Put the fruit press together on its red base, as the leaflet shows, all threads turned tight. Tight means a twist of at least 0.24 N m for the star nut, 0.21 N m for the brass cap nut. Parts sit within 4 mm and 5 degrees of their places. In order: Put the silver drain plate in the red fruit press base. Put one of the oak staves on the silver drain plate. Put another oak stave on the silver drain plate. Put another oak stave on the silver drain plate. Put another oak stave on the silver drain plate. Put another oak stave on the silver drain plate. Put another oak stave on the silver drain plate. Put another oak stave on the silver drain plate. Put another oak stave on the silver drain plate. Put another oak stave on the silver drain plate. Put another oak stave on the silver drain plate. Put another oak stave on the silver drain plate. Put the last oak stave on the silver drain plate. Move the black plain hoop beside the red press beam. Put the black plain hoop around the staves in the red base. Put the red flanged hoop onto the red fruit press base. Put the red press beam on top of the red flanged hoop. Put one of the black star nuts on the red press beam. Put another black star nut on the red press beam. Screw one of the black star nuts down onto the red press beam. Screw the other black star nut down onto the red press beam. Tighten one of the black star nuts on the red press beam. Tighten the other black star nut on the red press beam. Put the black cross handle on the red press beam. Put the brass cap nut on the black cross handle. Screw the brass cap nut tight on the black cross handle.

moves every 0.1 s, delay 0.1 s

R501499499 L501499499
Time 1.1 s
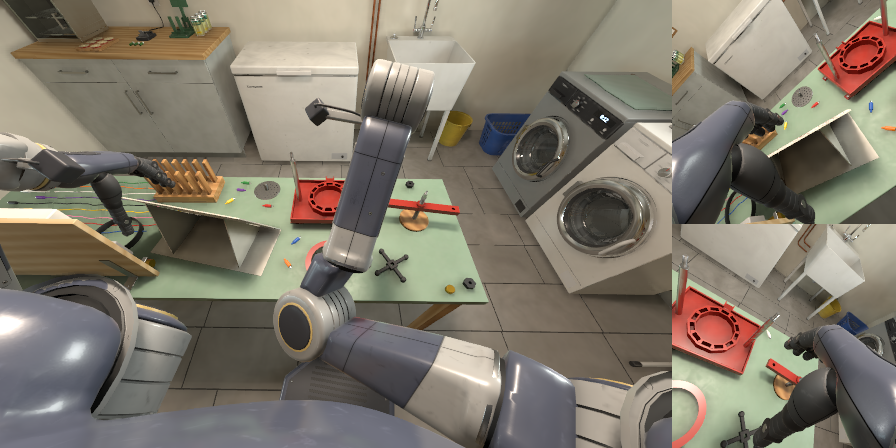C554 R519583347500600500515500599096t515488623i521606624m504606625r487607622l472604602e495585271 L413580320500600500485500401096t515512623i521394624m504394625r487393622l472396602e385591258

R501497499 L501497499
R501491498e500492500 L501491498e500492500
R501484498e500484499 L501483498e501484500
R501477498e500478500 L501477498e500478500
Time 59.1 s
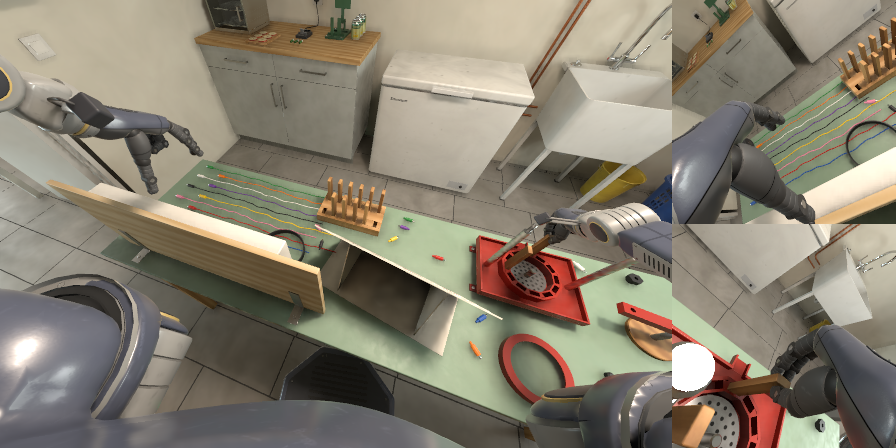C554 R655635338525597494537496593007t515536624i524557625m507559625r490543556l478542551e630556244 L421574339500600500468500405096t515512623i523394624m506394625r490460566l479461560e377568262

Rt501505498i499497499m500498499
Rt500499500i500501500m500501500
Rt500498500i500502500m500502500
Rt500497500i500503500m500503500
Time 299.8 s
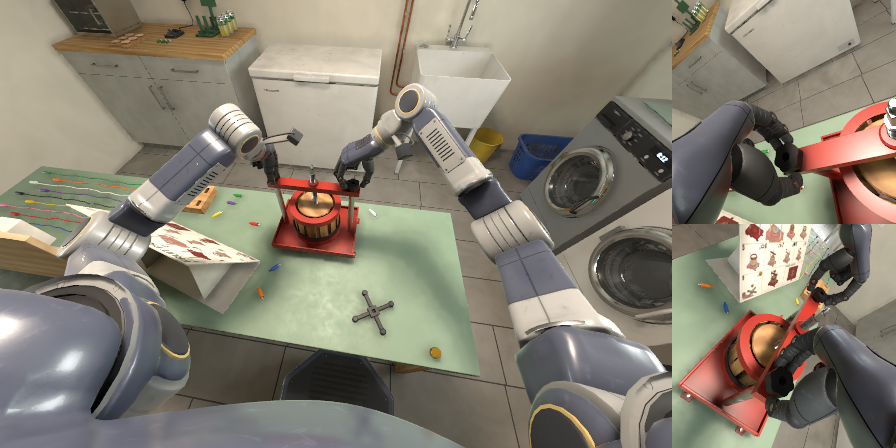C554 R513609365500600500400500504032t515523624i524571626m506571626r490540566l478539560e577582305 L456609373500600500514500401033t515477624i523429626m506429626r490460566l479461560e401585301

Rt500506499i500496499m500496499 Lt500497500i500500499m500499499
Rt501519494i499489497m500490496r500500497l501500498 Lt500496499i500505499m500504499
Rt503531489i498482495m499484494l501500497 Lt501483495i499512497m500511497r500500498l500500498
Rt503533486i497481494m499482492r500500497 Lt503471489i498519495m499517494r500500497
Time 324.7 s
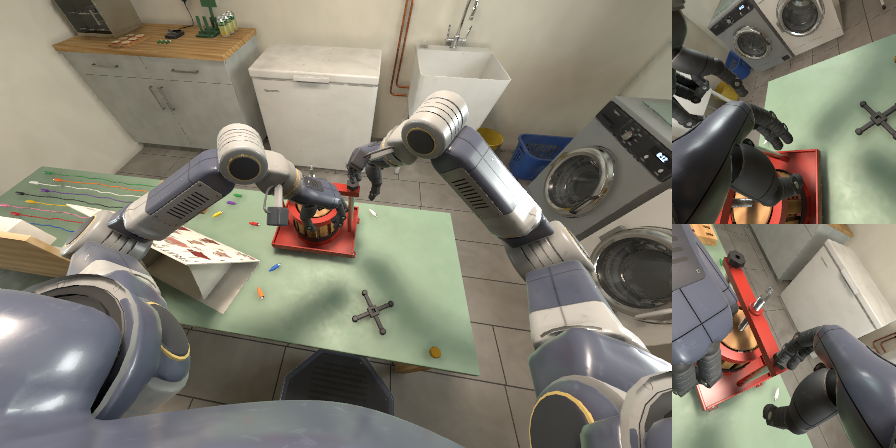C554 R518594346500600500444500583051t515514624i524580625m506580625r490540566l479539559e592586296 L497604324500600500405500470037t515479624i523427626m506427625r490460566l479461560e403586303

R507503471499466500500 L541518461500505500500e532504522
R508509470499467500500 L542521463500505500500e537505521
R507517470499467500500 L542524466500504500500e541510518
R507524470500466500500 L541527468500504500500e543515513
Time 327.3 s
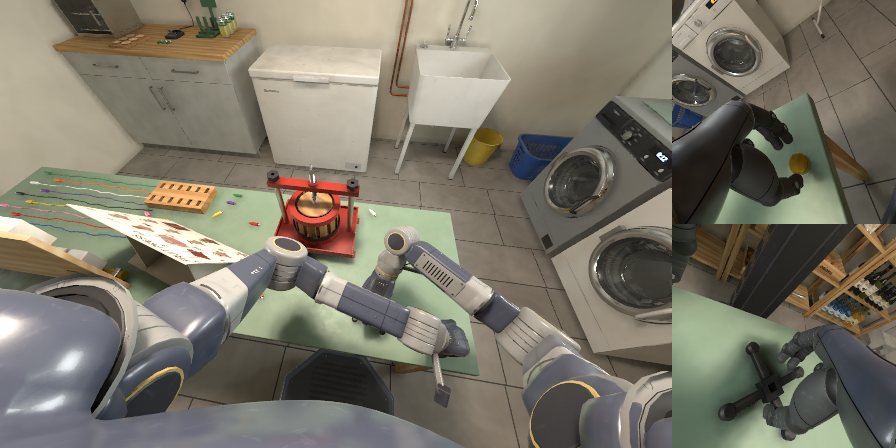C554 R529667297500600500449500414051t515514624i524580625m506580625r490540566l479539559e592615268 L569667270500600499400500495038t515479624i523427626m506427625r490460566l479461560e472609304

R499500500
hold
R499501499 L499501499500501500500
R500507499 L498507498501503500500
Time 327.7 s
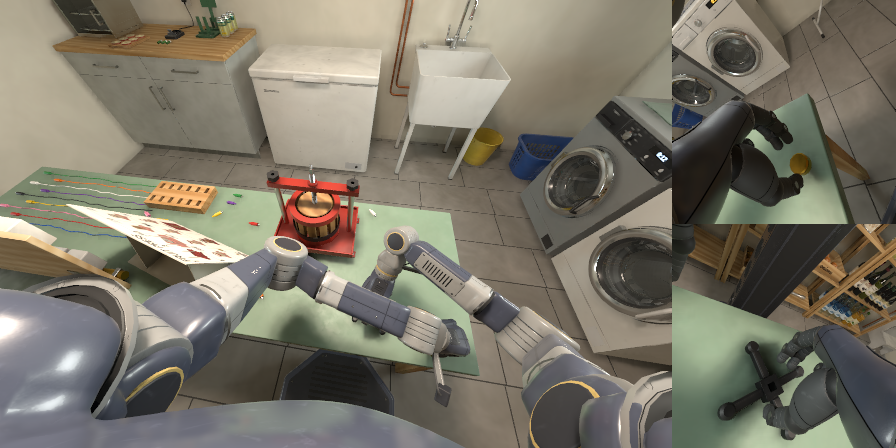C554 R529667297500600500449500414051t515514624i524580625m506580625r490540566l479539559e592615268 L569667271500600499400500496038t515479624i523427626m506427625r490460566l479461560e472608304

R500513500 L497513498501503499500
R500514500 L497515498500502499500
R499512499 L498512499500501500500
L499506500
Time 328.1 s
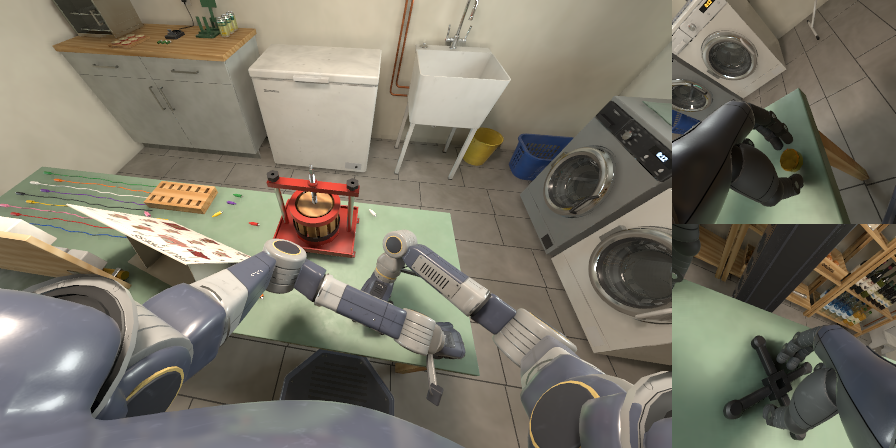C554 R530672297500600500449500414051t515514624i524580625m506580625r490540566l479539559e591616268 L568672270500600500400500499038t515479624i523427626m506427625r490460566l479461560e471610303

R500501499
hold
Rt500506500i500495500m500495500 Lt500494500i500506500m500505500
L500500499
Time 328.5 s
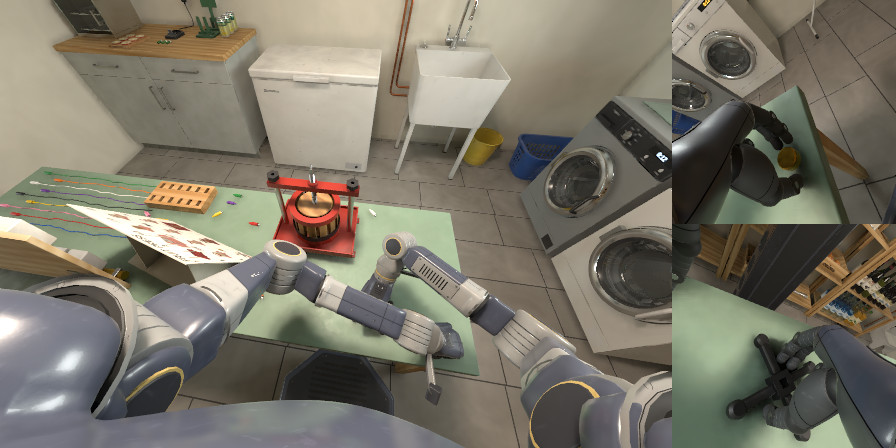C554 R530674297500600500449500414051t515514624i524580625m506580625r490540566l479539559e591616267 L568673270500600500400500499037t515479624i523427626m506427625r490460566l479461560e471610303

Ri500495500m500495500 Li500506500m500505500
Rt500504500i500495500m500495500 Lt500496500i500506500m500505500
Rt500504500i500495500m501500500 Lt500496500i500506500m500505500
R499500500i500495500m500501500 Lt500496500i500506500m500505500
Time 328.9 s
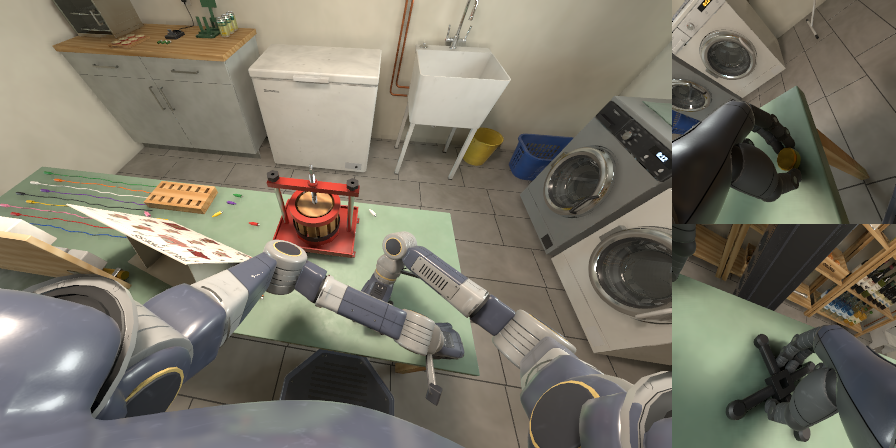C554 R530673297500600500449500414038t515520624i524573625m506574625r490540566l479539559e591616267 L568673270500600500400500499023t515473624i524435626m506434625r490460566l479461560e472610303

Rt500504500i500499500 Lt500499499i500502499m500501499
Rt500504500 Lt501490497i499505498m500504498r500500498l500500499
Ri500497499m500498499 Lt501481494i499509497m499508497r500500497l501500497
Rt501510498i499492499m500494499r500500498l500500498 Lt502476492i498511496m499510496r500500497
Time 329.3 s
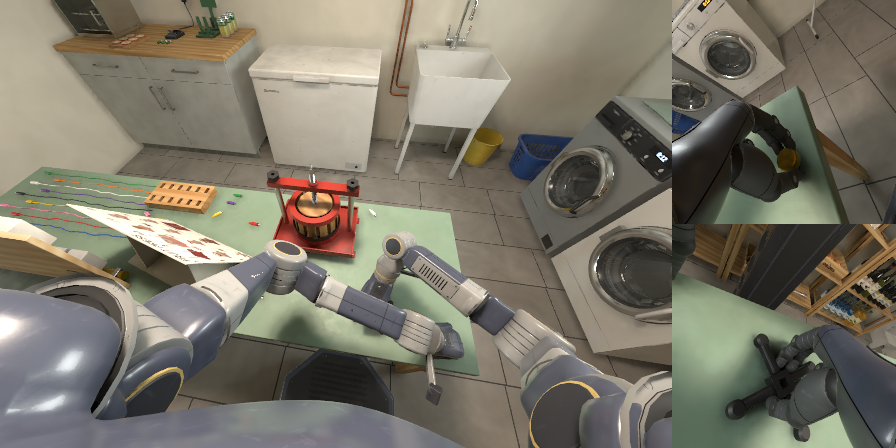C554 R530674297500600500449500414036t515523625i524572626m506576625r490540566l479539559e591616267 L568673270500600500400500499020t515472624i524437625m506436625r490460565l479461559e472610303

Rt501514496i499490498m500491498r500500497l501500497 Lt502478493i498511496r500500497l501499497
R499499499t501514496 Li498512496m500511495r500500497
Rt501515496i499490498m499492498r500500497l501501497 Lr500500497l500500498
Rm499493498r500500497 Lr500500497l500500498
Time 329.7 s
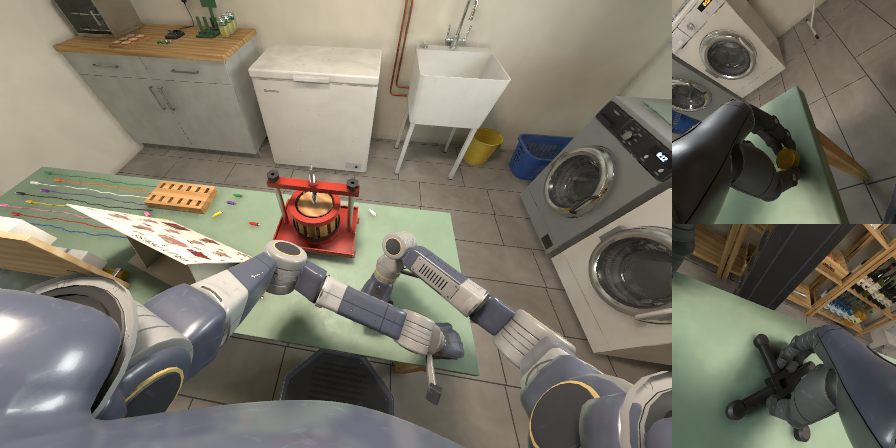C554 R530674297500600500449500414032t515525624i523570625m507573625r490540563l479539556e591616267 L568673270500600500400500499018t515470624i524438625m506436625r490460561l479460556e471610303

Rr500500497l500500498
Rr500500497l500500498 Lm500510496r500499497l500499498
hold
Rr500501497l500501498
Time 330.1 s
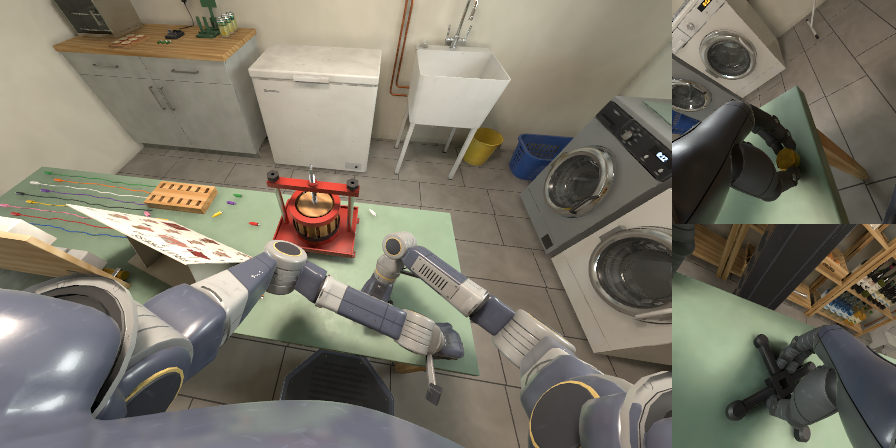C554 R530674297500600500449500414032t515525624i523570625m507572625r491540560l479540553e591616267 L568673270500600500400500499018t515471624i524438625m507436625r490460558l479460553e471610303

Lr499499499l500499498
hold
Rr499501499l500501499
Lr500499499
hold
Rr500501499
hold
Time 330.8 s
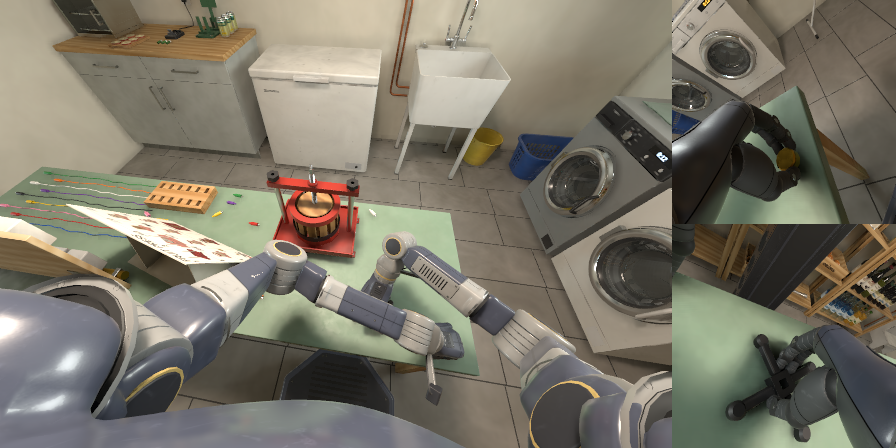C554 R530674297500600500449500414032t515525624i523570625m507572625r490541557l478541551e591616267 L568673270500600500400500499018t515471624i524439625m507436625r490458556l478458551e471610303

R499495500
R497481502500502499500
R494467507500506499500
R490456516500513500500t502516496r500501499e503491514
R486451524500519500500t502518495i500489497m499493498e501488518 L499494499
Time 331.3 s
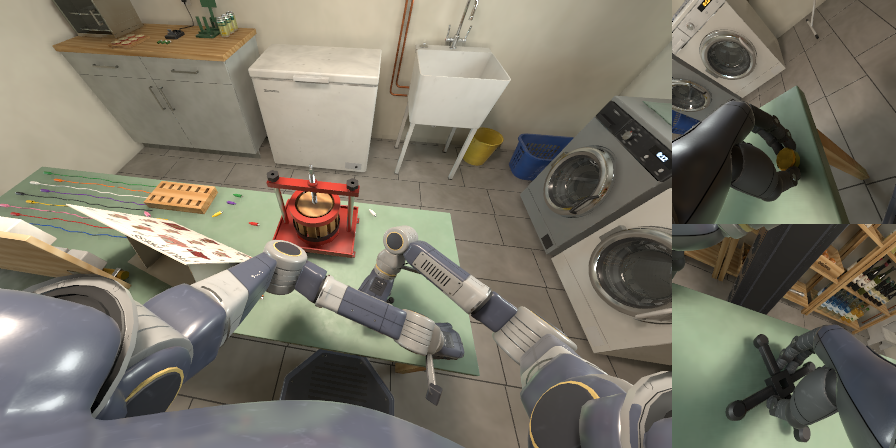C554 R529666299500600500446500416031t515525624i523570625m507572625r490542556l478541551e591615269 L568673270500600500400500499018t515471624i524439625m507436625r490458556l478458551e471610303

R483450528500521500500t502521494i499488497m499492498e498487520 L499480500e501492508
R482451528500521500500t502522494i499487497m499491498e497487521 L499464500e502487512
R482451528500522500500e497485522 L499451499e504483515
R483451528501522500500e497483522 L499442499e507479515
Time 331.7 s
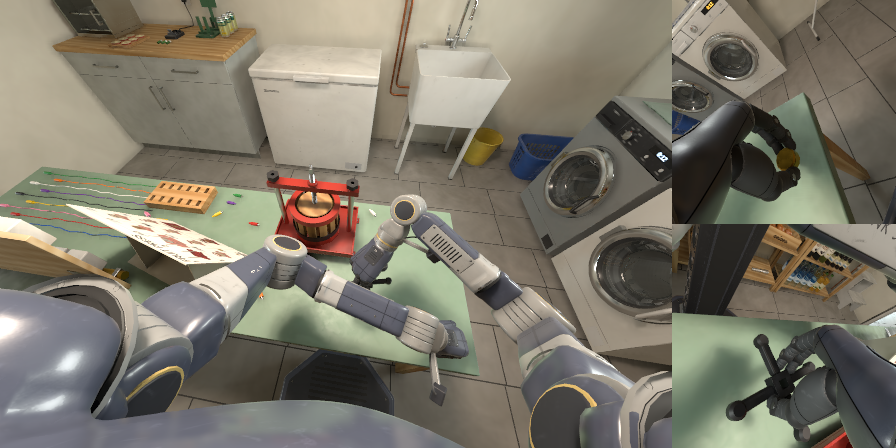C554 R522645311500600500423500436031t514525624i523570625m506572625r490543556l478541551e591610277 L568665270500600500400500499018t515471624i524439625m507436625r490458556l478458551e472607305

R483451528501522500500e496481523 L499439499e509476515
R483452528500522500500e495479524 L498438499e511474514
R482452530500523501500e494477524 L496439500500499500500e510473513
R481453531500524501500e493475524 L491442504500498500500e505475513
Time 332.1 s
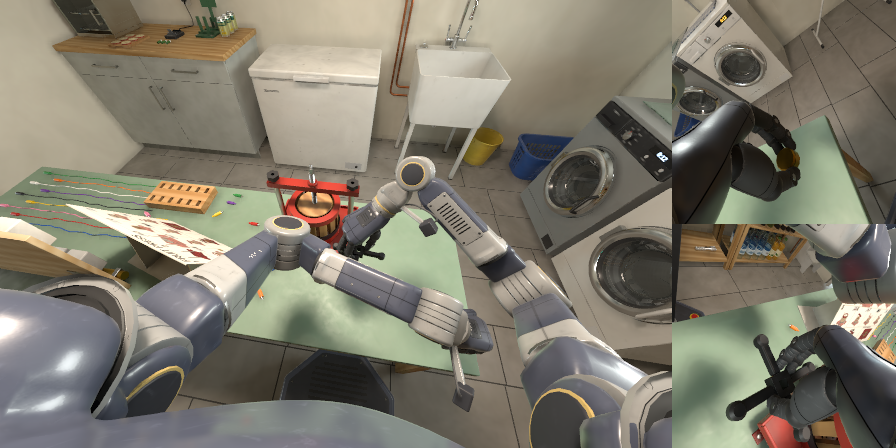C554 R515624323501600500406501465031t514525624i523569626m506572625r490543556l478541551e589601288 L568639270500600500400500499018t515471624i524439625m507436625r490458556l478458551e475597312

R480456533501526500500 L478449511500494500500e492480514
R479459535501527500500 L465459519500490500500e477487515
R477461537501529500500 L456472525500488501500e465495514
R476464540500531500500 L451481529500487501500e457500511
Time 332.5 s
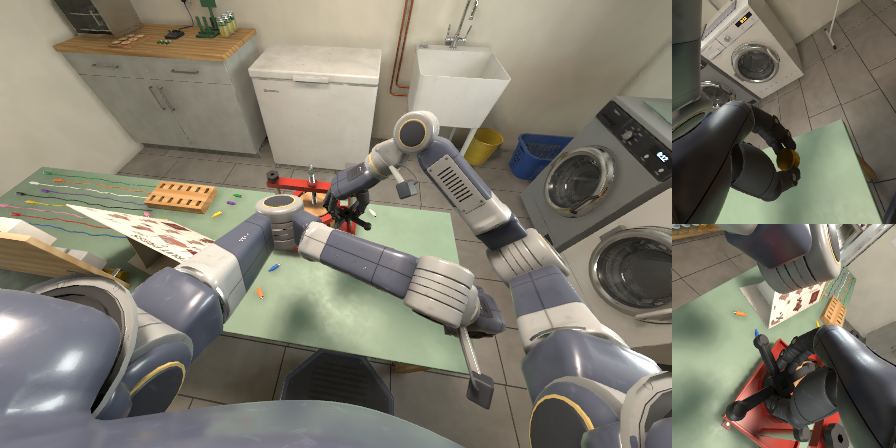C554 R507605338500600500400500503031t514525624i523569626m506572625r490543556l478541551e584590298 L559617275501600500400501490018t515471624i524439625m507436625r490458556l478458551e472589318

R475467542500532500500 L448485530500486501500e451502508
R475470542501532500500 L448487530500485501500e449502504
R476473542501533499500 L449487530500485500500e448502499
R477477542501533499500 L449487530500485500500e447502495
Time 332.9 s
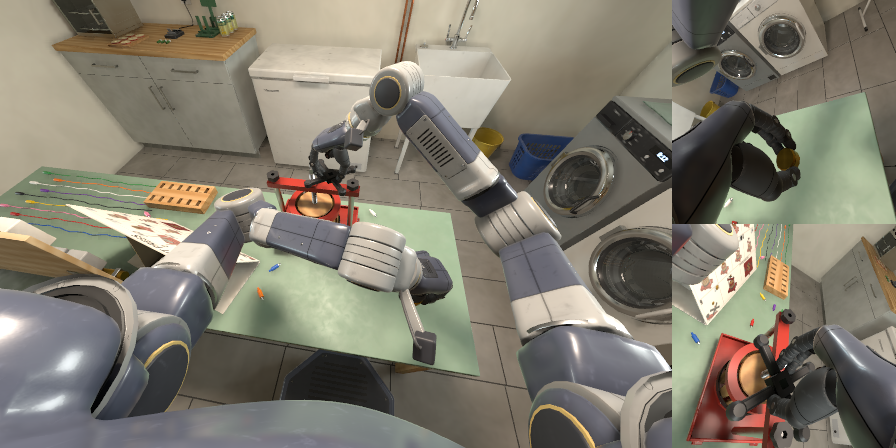C554 R496591356500600499412500548031t514525624i523569626m506572625r490543556l478541551e575576307 L538610288501600500405501470018t515471624i524439625m507436625r490458556l478458551e452589321

R477486541501532500500 L449487530500485501500e447501491
R481498535501527500500 L449486530500486501500e448501486
R489513521502517500500 L450486531500486501500e449502481
R497521507502507499500 L450486531499485501500e451502477
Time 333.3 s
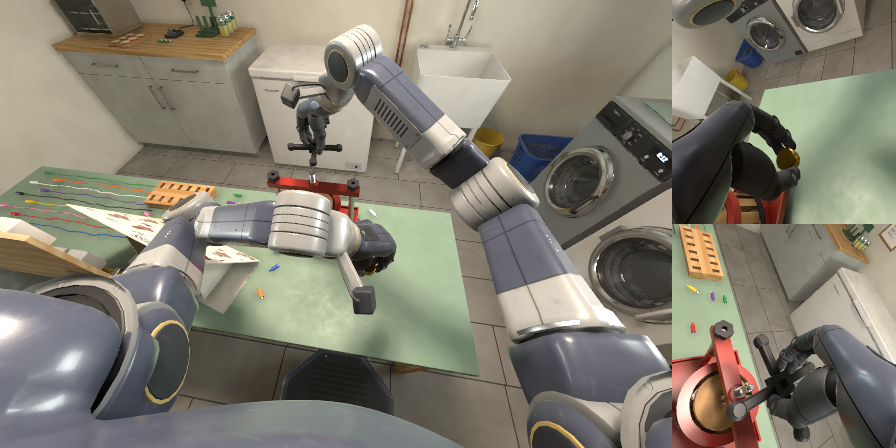C554 R486584374499600499443501582031t514525624i523569626m506572625r490543556l478541551e560564311 L515604302501600500413501450018t515471624i524439625m507436625r490458556l478458551e430590317

R502514501 L451486530499485501500e455502474
L451486530500486501500e460502472
L451486530500486500500e464502470
L450486530500485500500e469501471
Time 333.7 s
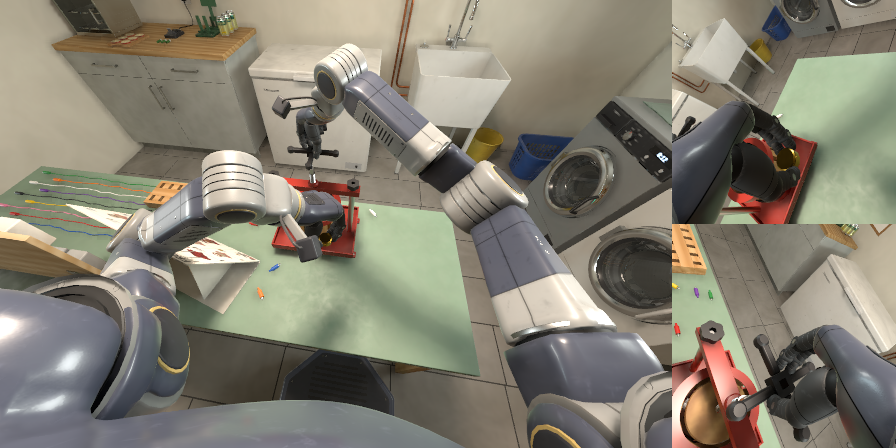C554 R485590376500600500448500586031t514525624i523569626m506572625r490543556l478541551e559566311 L493598315500600500426500432018t515471624i524439625m507436625r490458556l478458551e410591305

L450486530500485501500t503478492r500499499e474499474
L451486530500486501500e471488474
L451486530500486501500e471483474
L451485529501485500500e480488478
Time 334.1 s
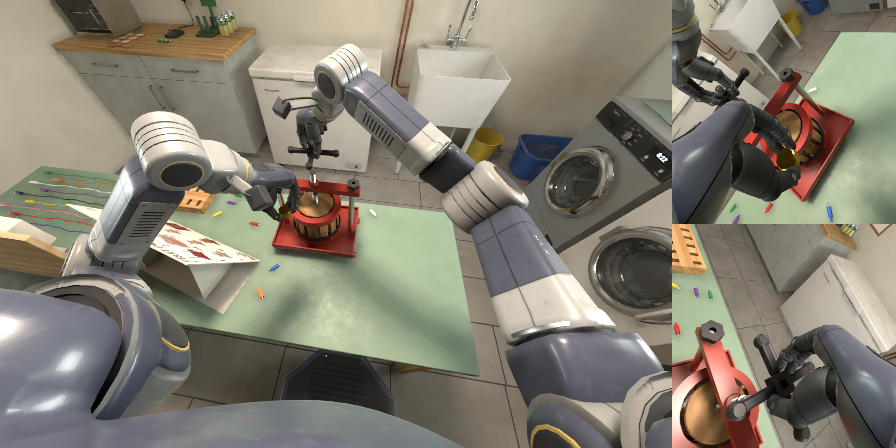C554 R485590377500600500448500585031t514525624i523569626m506572625r490543556l478541551e559566311 L471592329501600499443500418018t516470624i524438625m507436625r490457556l478458551e397589293

L451485528501485500500e488493484
L455487526500487501500e490492489
L465490521500490501500
L477493514501493501500
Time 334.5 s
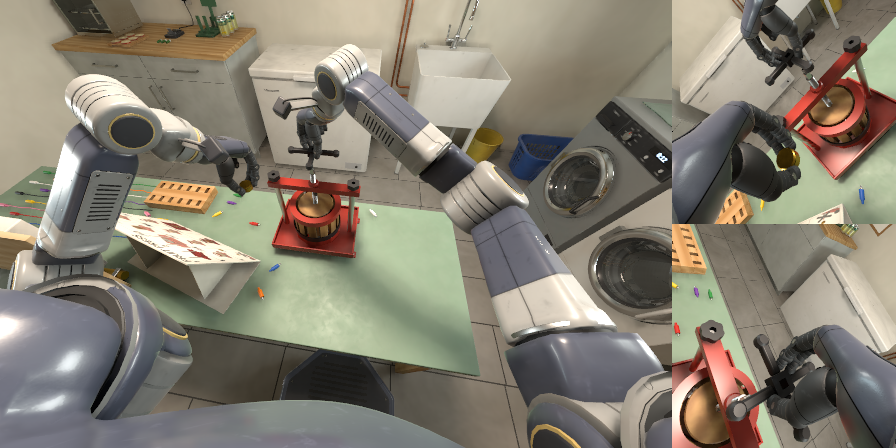C554 R486591377500600500448500585031t514525624i523569626m506572625r490543556l478541551e559567311 L450586342501600499462500408018t516470624i524438625m507436625r490457556l478458551e390585285

L490496505
L499498500500499500500
hold
hold
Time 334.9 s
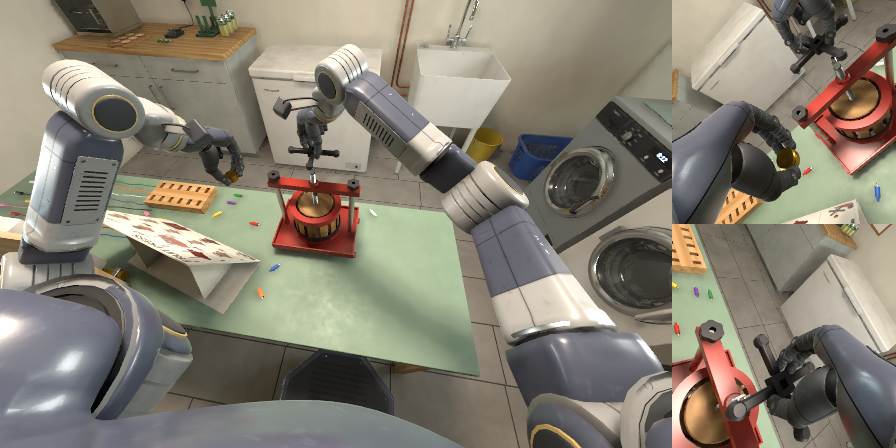C554 R486591377500600500448500585031t514525624i523569626m506572625r490543556l478541551e560567311 L443585346501600500468500405018t516470624i524438625m507436625r490457556l478458551e389584283

hold
hold
R502498497 L502499497
R503498497 L503499497
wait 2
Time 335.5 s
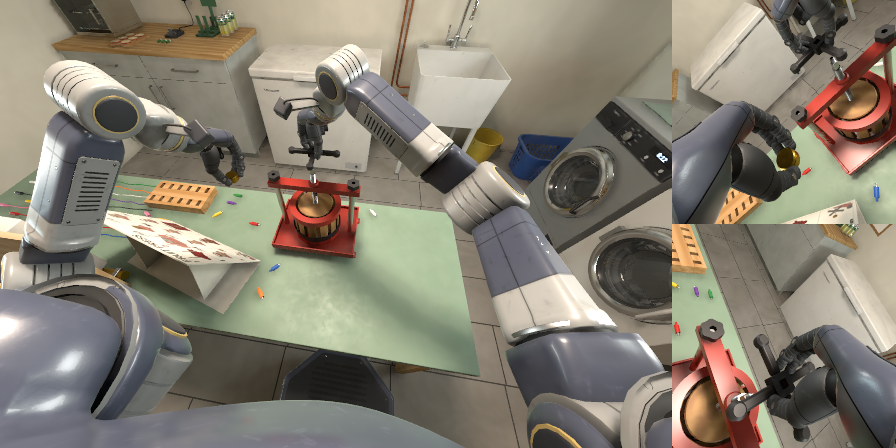C554 R486590376500600500448500585031t514525624i523569626m506572625r490543556l478541551e560567311 L444585345500600500468500405018t516470624i524438625m507436625r490457556l478458551e389584284

hold
R498499489500501500500
R496499480501501499500
R496500480 L501498498
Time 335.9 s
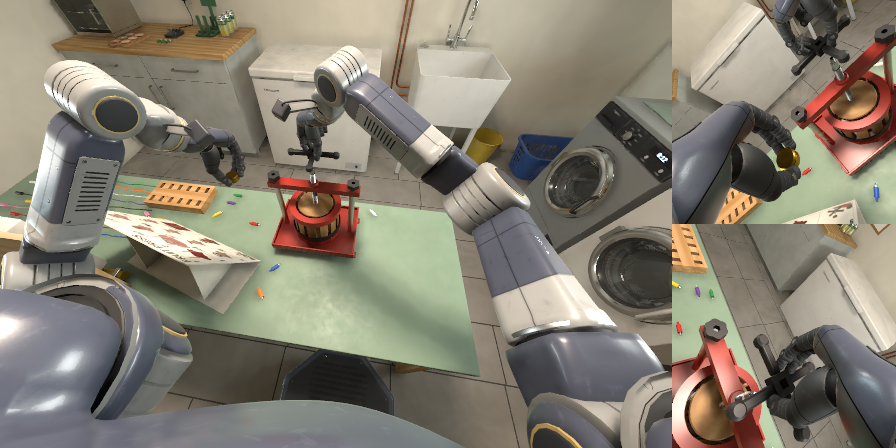C554 R485591373501600500449500586031t514525624i523569626m506572625r490543556l478541551e560567311 L444585345500600500468500405018t516470624i524438625m507436625r490457556l478458551e389584283

R498502484501501499500
R500506491
R501509496 Lt501479493
R501510499
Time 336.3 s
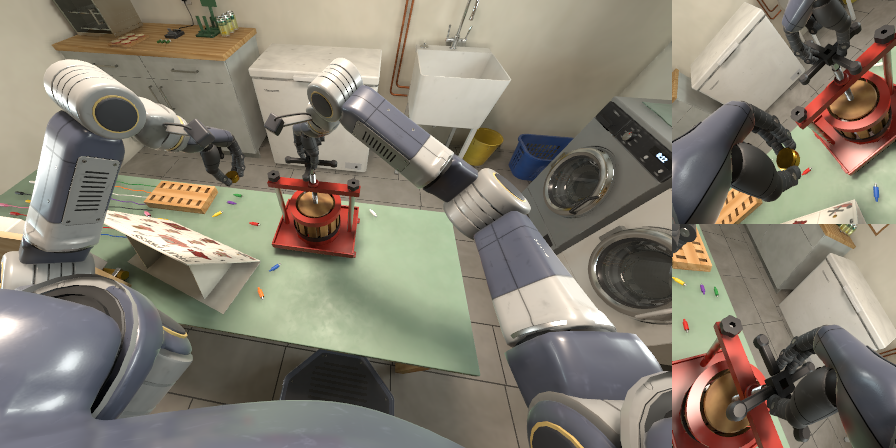C554 R484593369502600502450499586031t514525624i523569626m506572625r490543556l478541551e562570311 L444585345500600500468500405018t516470624i524438625m507436625r490457556l478458551e389584284

R500509499
R501508498
R501507498
R501506498
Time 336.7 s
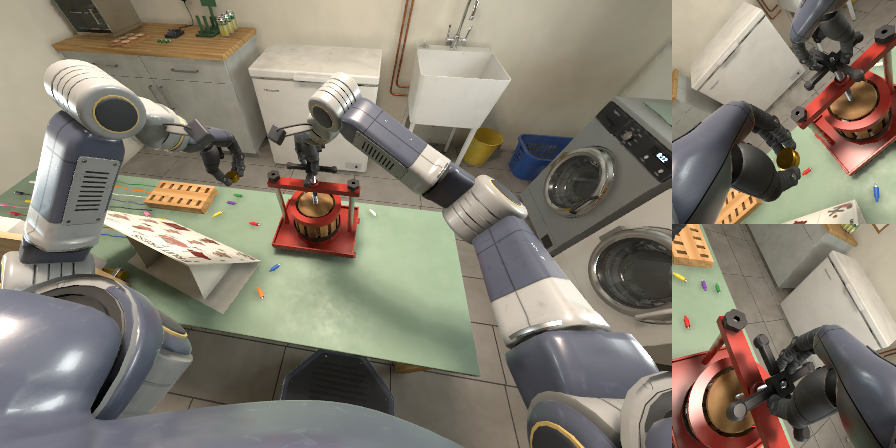C554 R484598368502600501450500586031t514525624i523569626m506572625r490543556l478541551e562572310 L444585345500600500468500405018t516470624i524438625m507436625r490457556l478458551e389584284

R501505498
hold
hold
hold
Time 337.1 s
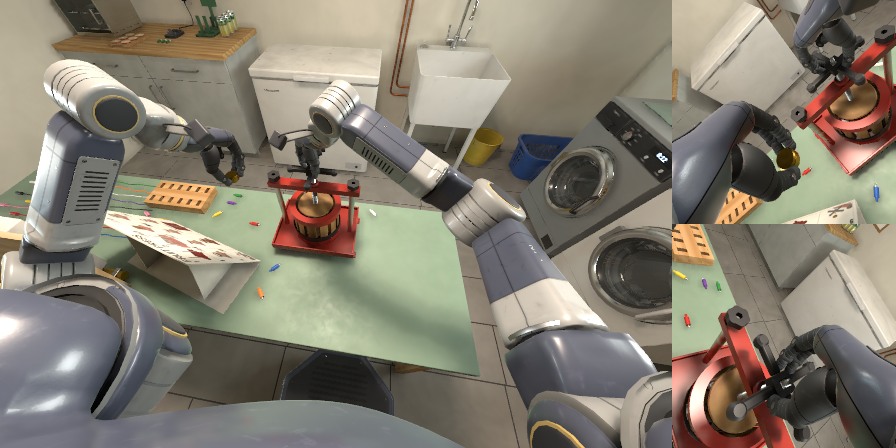C554 R484600368502600502450499586031t514525624i523569626m506572625r490543556l478541551e563574310 L444585345500600500468500405018t516470624i524438625m507436625r490457556l478458551e389584284

R501500499t501511498i500494499m499495499
Rt500501500i500500501m500499500
Rt500499500i500502500m500502500
Rt500498500i500503500m500503500
Rt500497500i500504500m500504500
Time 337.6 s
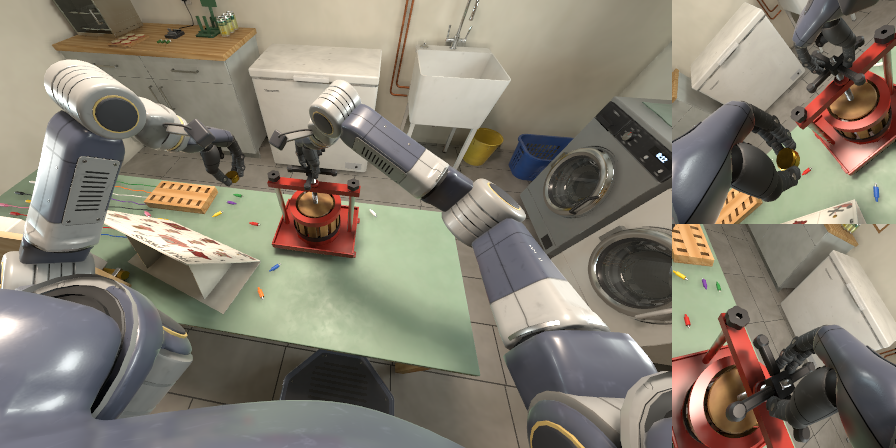C554 R484600369502600502449499586035t514523624i523571626m507573625r490543556l478541551e563574310 L444585346500600500468500405018t516470624i524438625m507436625r490457556l478458551e389584284

Rt500492500i500508500m500508500r500499502l500499501
Rt501491500r500498506l501497503
Rt501494500m500502500r500499504l500498505
Rt501498500r500499503l500499503
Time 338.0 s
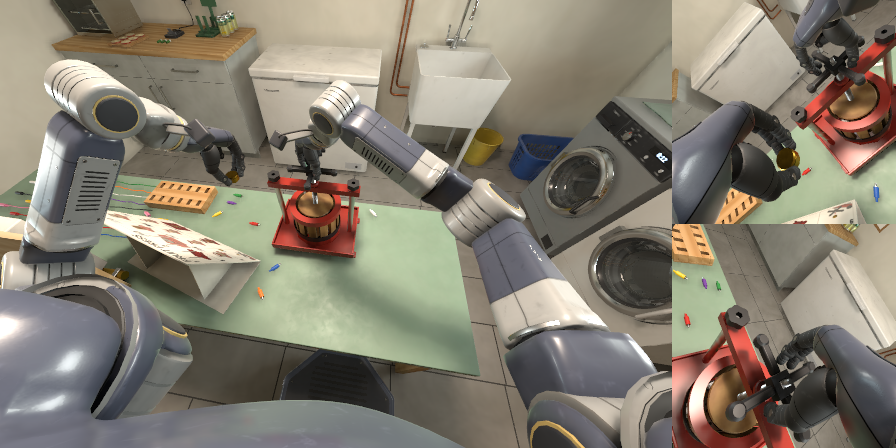C554 R484600369502600502450500586050t515515625i523579626m507581626r490541559l479539553e563574310 L444585345500600500468500405018t516470624i524438625m507436625r490457556l478458551e389584284

Rr500499505l500500502
Rl501500502
Rr500500504
R502491498l500500502
